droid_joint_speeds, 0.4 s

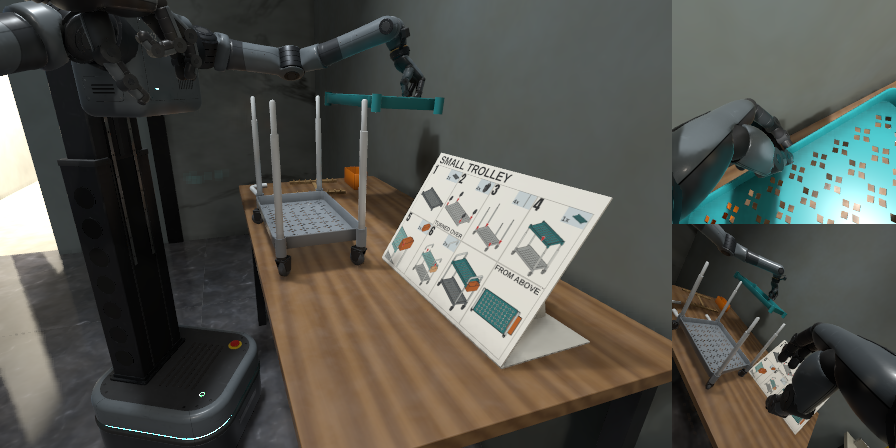R joints -23 68 50 104 132 -88 -53, 400 -452 424, 20 37 -91, 46 78 42, 50, tips 17 13 123, 27 80 125, 6 80 125, -13 40 66. L joints 63 53 -33 60 66 -87 45, 714 374 380, -20 -39 -90, -83 -42 36, 0, tips 16 -42 123, 24 -56 123, 6 -58 123, -14 -43 56. Torso joints 696. Base. Camera 707 -908 413, -17 92 -35, 98 18 0

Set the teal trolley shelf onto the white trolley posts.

[0.01, 0.01, 0.01, -0.02, 0.01, -0.01, 0.00, 0.48, 0.000, 0.000, 0.000, 0.000, 0.000, 0.000, 0.000, 0.000, 0.000, 0.000, 0.000, 0.000, 0.32, 0.08, -0.03, 0.21, 0.11, -0.33, 0.23, 1.00, 0.000, 0.000, 0.000, 0.000, 0.000, 0.000, 0.000, 0.000, 0.000, 0.000, 0.000, 0.000, -0.007, 0.000, 0.000, 0.000]
